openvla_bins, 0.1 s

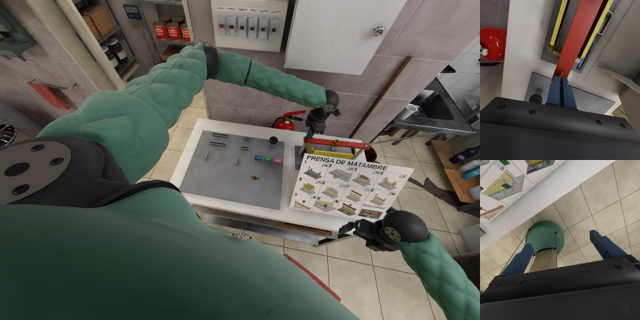R 435 291 633, 0 54 84, 88 40 -26, 110. L 349 -123 865, 0 54 84, -2 84 -54, 4. Base. Head 29 57. Camera 854, -1 -53 -84

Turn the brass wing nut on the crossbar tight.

128 128 128 128 128 128 255 128 128 128 128 151 164 0 128 128 128 128 128
